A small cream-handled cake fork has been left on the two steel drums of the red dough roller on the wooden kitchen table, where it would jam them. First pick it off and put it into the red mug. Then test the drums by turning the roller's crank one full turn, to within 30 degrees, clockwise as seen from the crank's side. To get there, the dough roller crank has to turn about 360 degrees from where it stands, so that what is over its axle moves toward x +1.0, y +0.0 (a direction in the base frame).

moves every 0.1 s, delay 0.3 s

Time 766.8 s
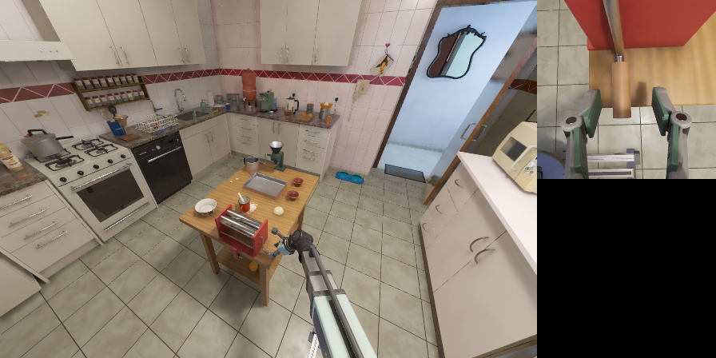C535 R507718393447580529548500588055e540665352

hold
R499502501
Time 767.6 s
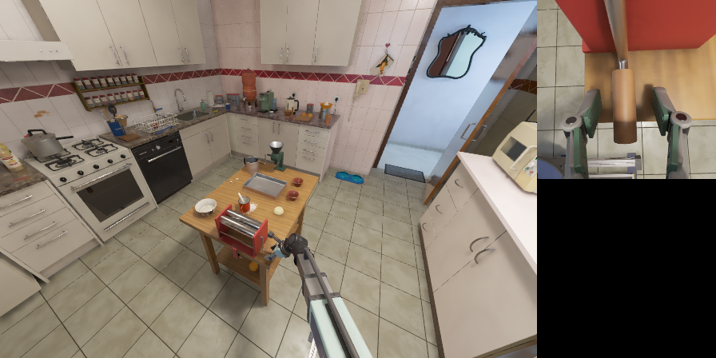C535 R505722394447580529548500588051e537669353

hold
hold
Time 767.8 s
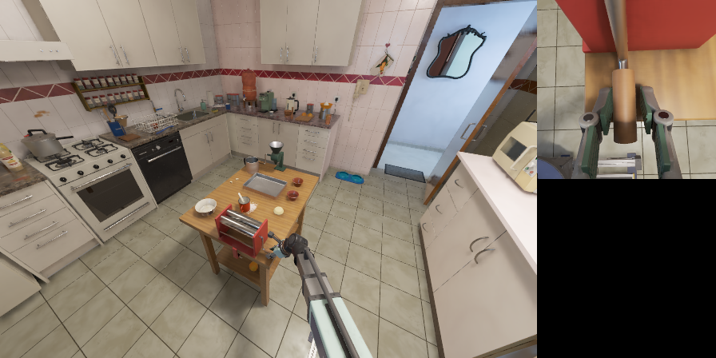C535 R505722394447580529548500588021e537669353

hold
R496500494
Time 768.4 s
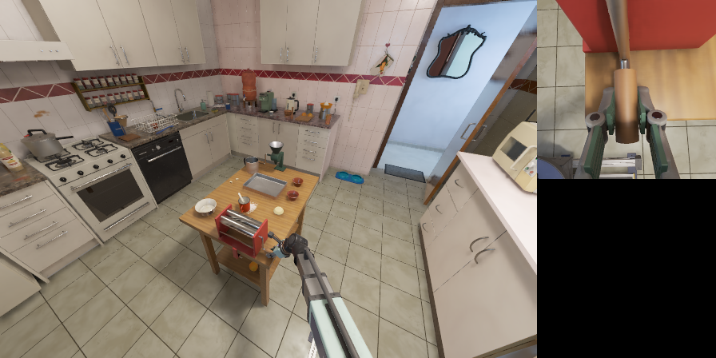C535 R504722392447580529548501588021e537669352

R478473460
R480465464
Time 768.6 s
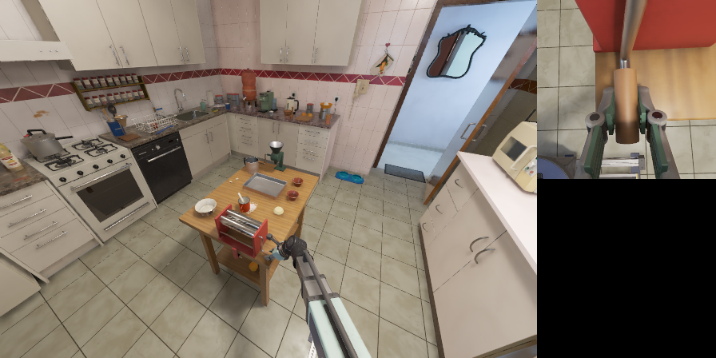C535 R501721387447580528548501587021e535668347

R484458470
R488453478
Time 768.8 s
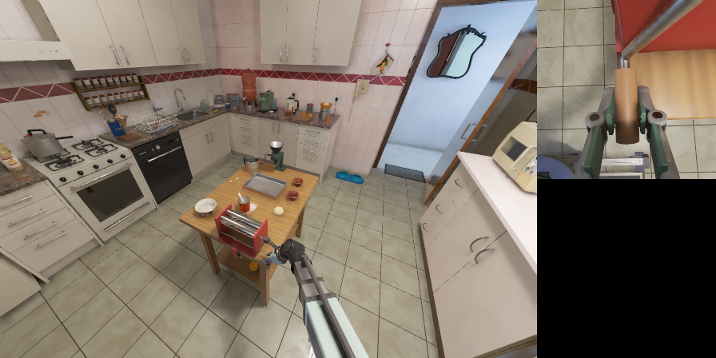C535 R498718381447580528548501587021e532665341

R492449485
R496447493
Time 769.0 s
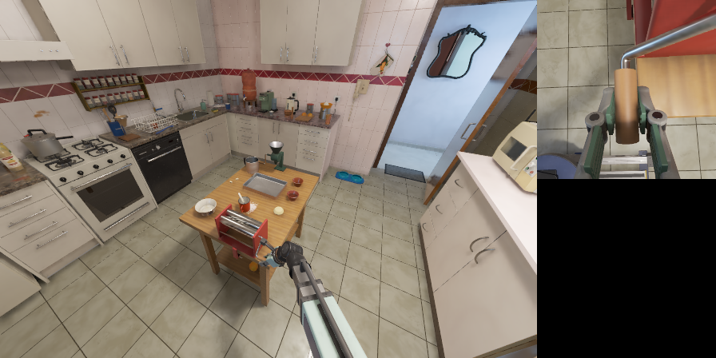C535 R495711376447580528548501587021e530659336

R501446501
R506448510
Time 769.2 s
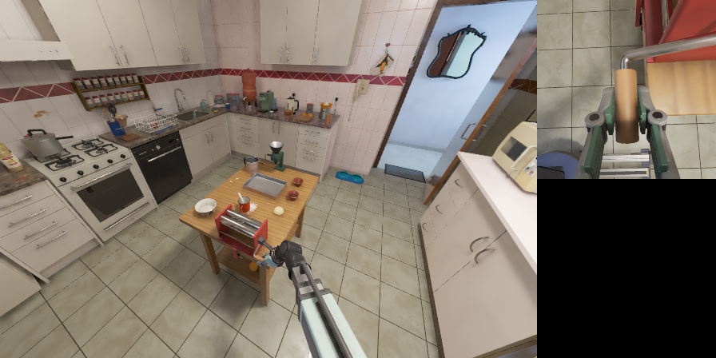C535 R494703373448580528548501588021e529652333

R511449518
R515454527
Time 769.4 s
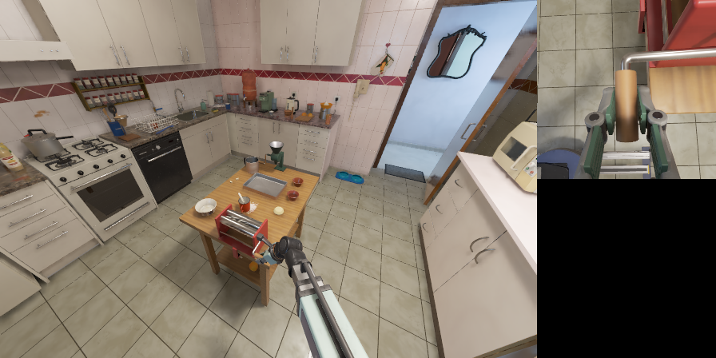C535 R493695372447581527548501588021e529645332

R519460534
R523469540
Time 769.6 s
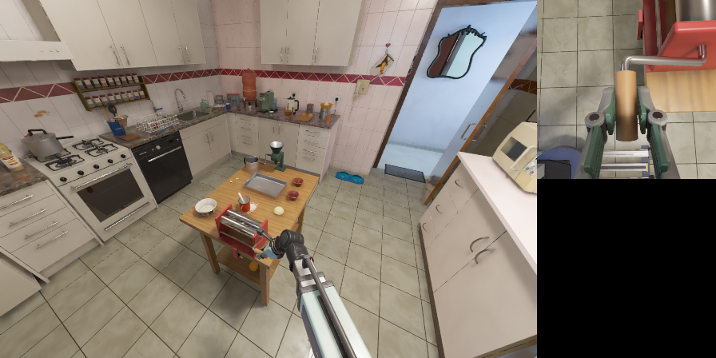C535 R494686374447580527547502588022e530639335

R526478545
R527488549
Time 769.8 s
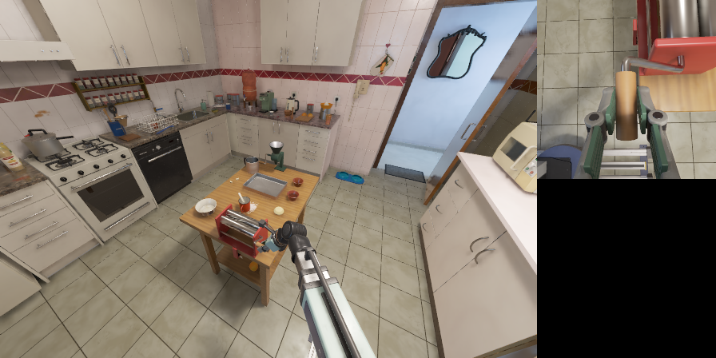C535 R497679379446580527547502588022e532633339

R528495550
R527504549
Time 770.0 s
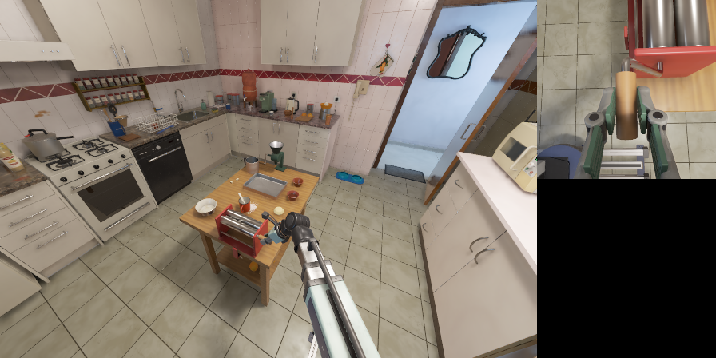C535 R500674385446580527547502588022e535629345

R527511548
R525521545
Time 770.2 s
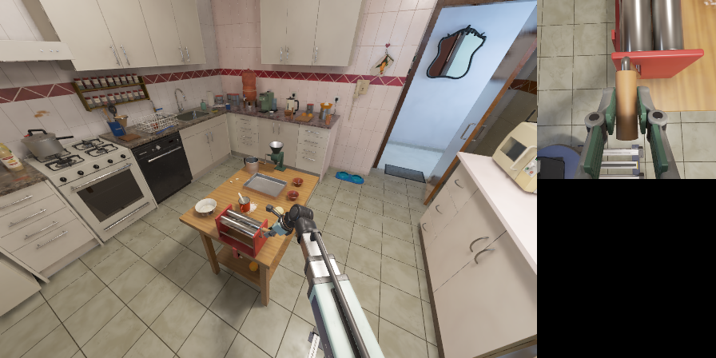C535 R505672393446580527547502588022e538628353

R523529542
R519540536
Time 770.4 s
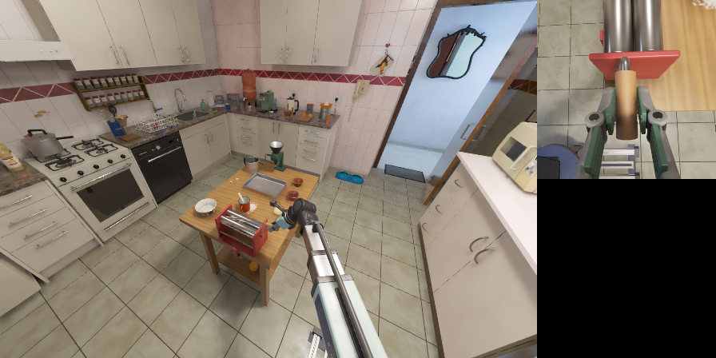C535 R509674401446580527547502588022e541629360

R516543530
R512548522
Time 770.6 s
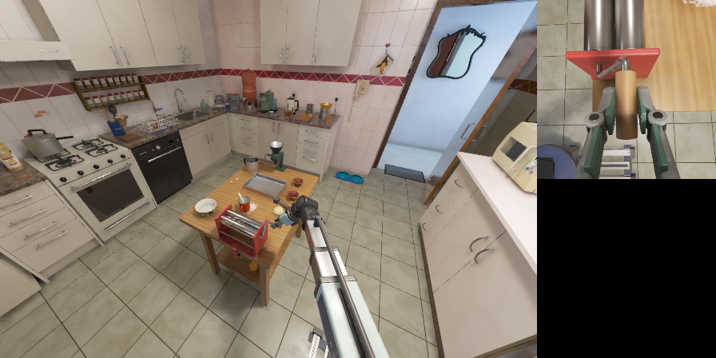C535 R512678407446580527547502588022e544632367

R508550514
R503554506
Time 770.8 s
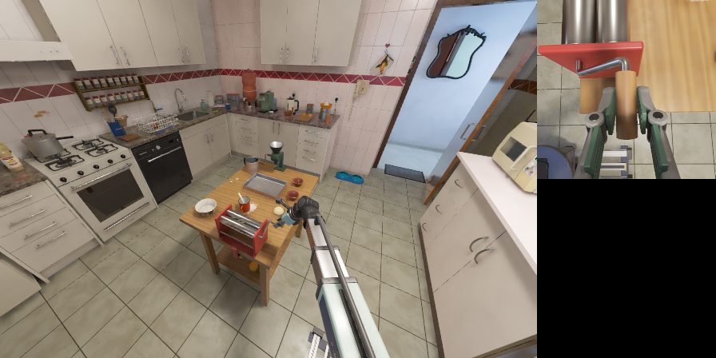C535 R515686413446580527547502588022e546638372

R499555499
R495553490
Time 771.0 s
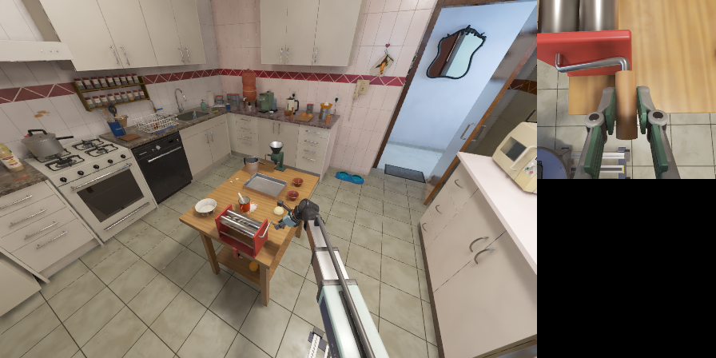C535 R516692414446579527547502588022e548644374

R490550482
R486544474
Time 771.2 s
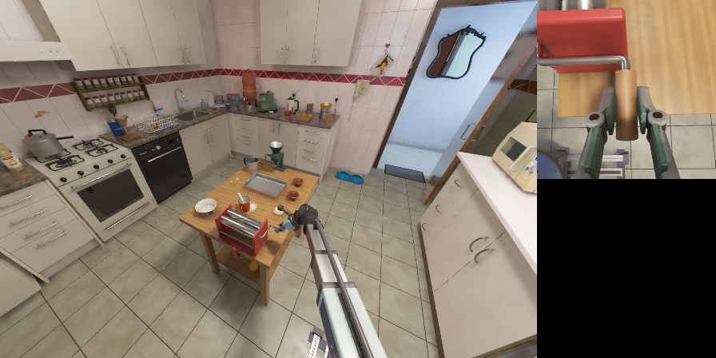C535 R516701414446579528548501588021e547652373

R482538467
R479529461
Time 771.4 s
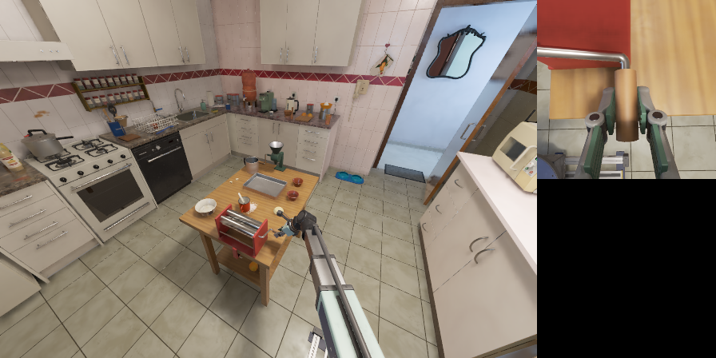C535 R515709412446579529548501588021e546659371

R478521458
R479511461
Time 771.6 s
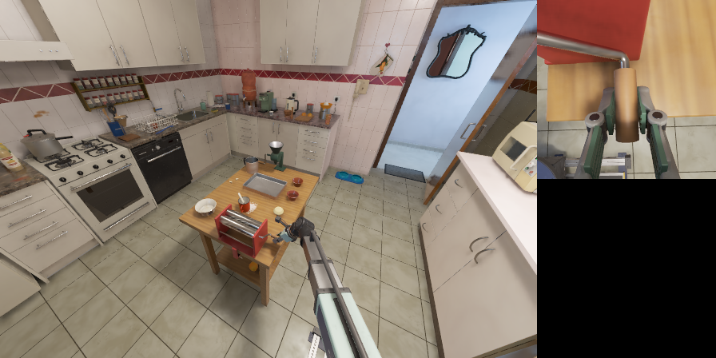C535 R512715407447579529549501587021e544664366

R483503468
R489500479
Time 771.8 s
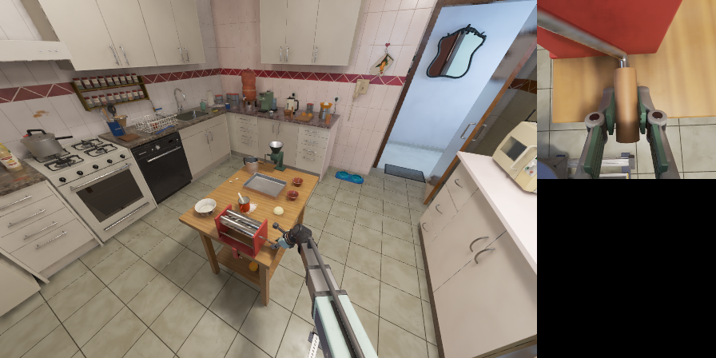C535 R508721399447580529549501587021e541667360

hold
hold
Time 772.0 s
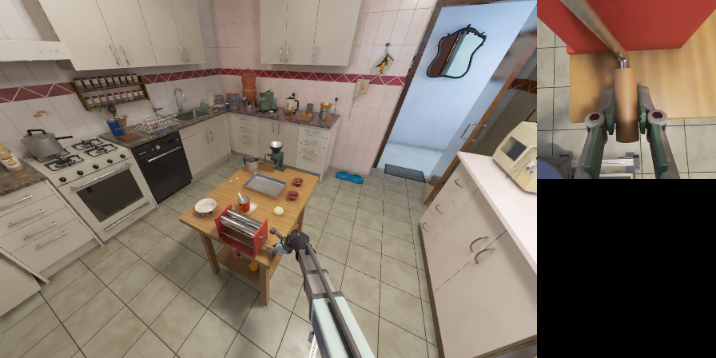C535 R505721394447580528549501587021e538668355

hold
hold
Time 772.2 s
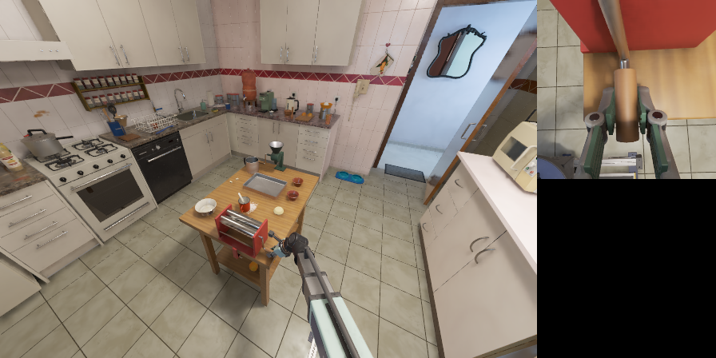C535 R505721393447580528548501587021e537668353

R500498499
R501500501500500500540
R501499501500500500540
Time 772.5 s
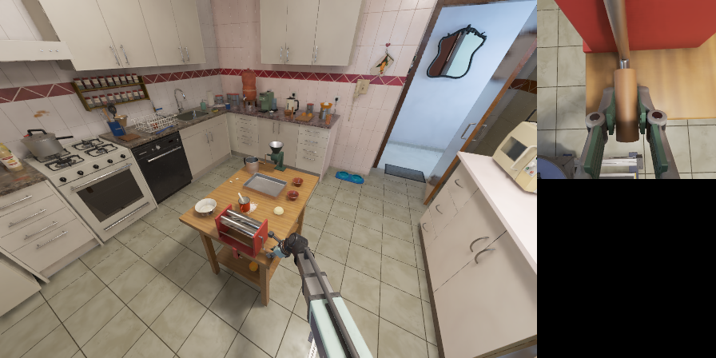C535 R505721393447580528548501587021e537668353

R502498500500500500540
R504496499500500500540
R507491496500500500536
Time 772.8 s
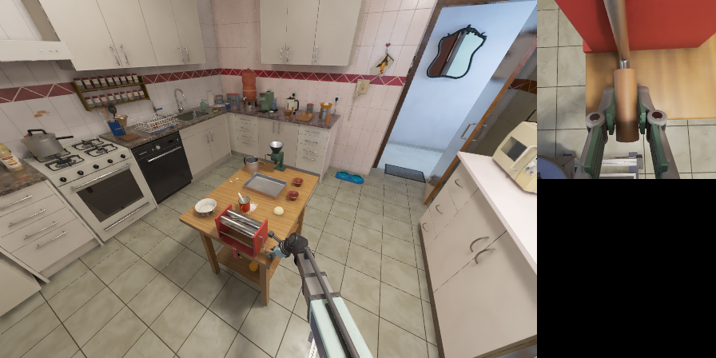C535 R505721394447580528549501587027e538668354

R513480493
R519471489
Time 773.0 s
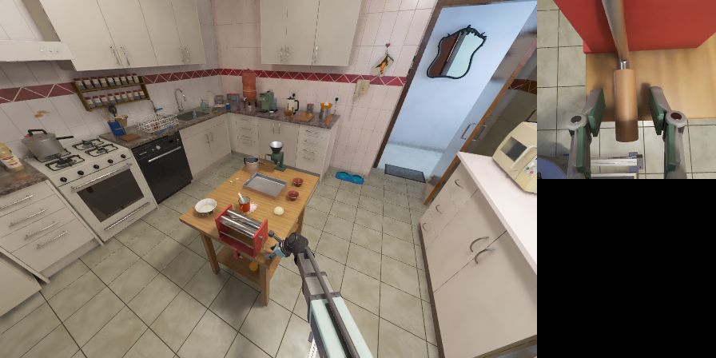C535 R505721393447580528549501587077e538668354

R525463486
R527460486
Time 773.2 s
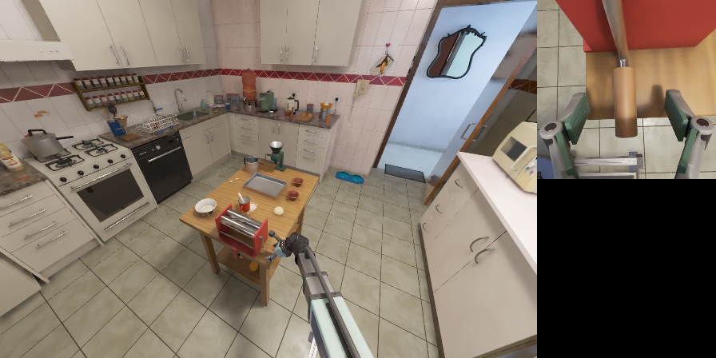C535 R506719393447580528549501587095e539666353

R524464487
R518472490
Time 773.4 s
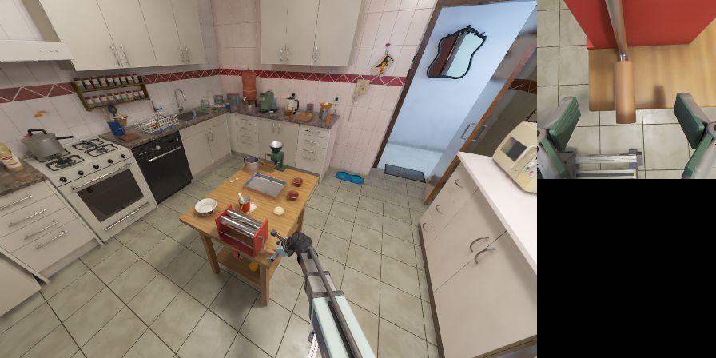C535 R511712390447580528549501587096e543660350

R510484494
hold
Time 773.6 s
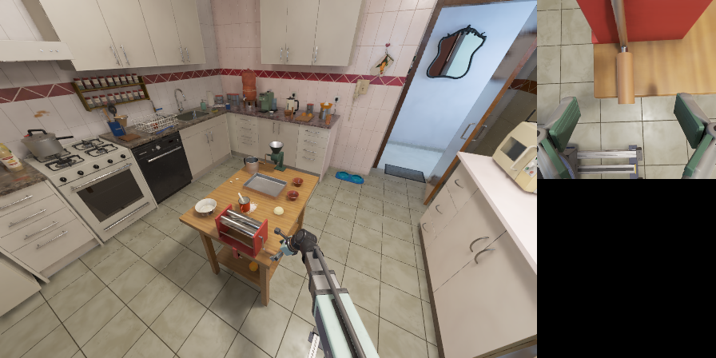C535 R515705388447580528549501587096e546655348

R501498500
hold
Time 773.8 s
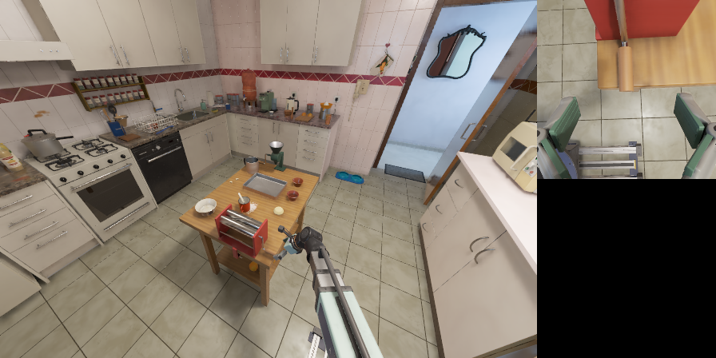C535 R518702387447580528549501587096e548652346

hold
hold
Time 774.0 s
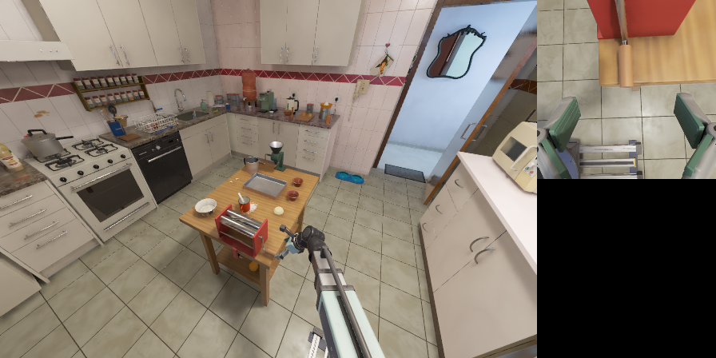C535 R518701387447580528549501587096e549651346

hold
hold
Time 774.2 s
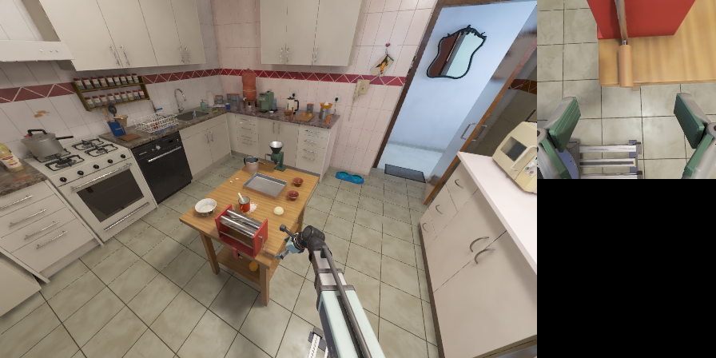C535 R518701387447580528549501587096e549651346

hold
hold
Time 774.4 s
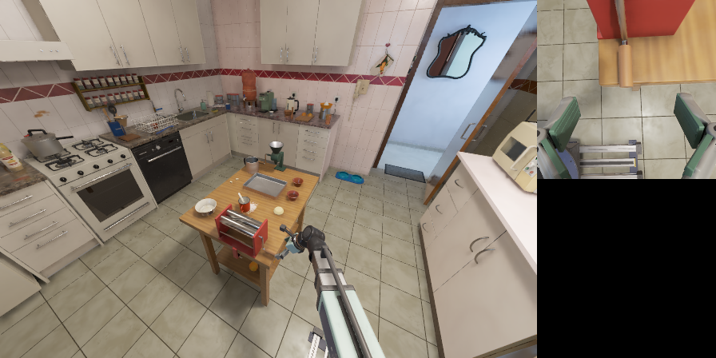C535 R518701387447580528549501587096e549651346

hold
hold
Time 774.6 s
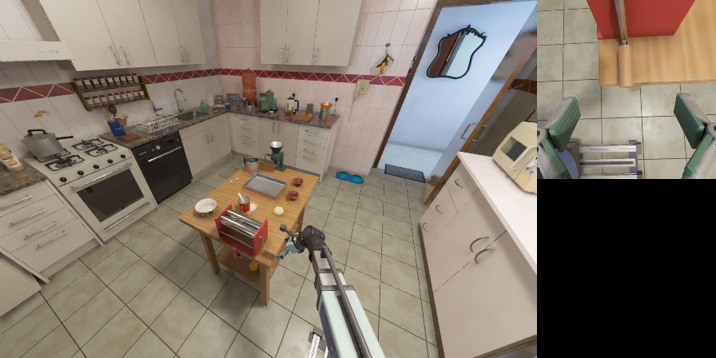C535 R518701387447580528549501587096e549651346

hold
hold
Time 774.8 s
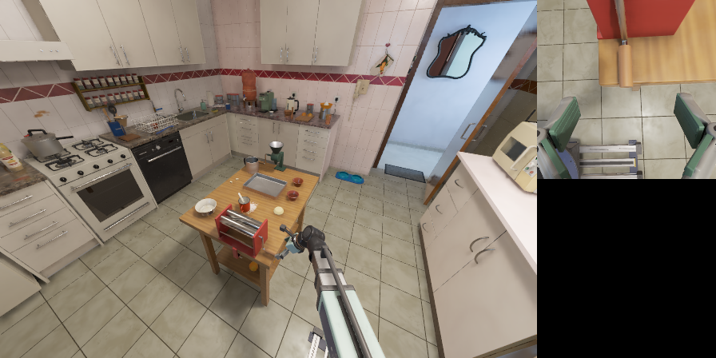C535 R518701387447580528549501587096e549651346

done
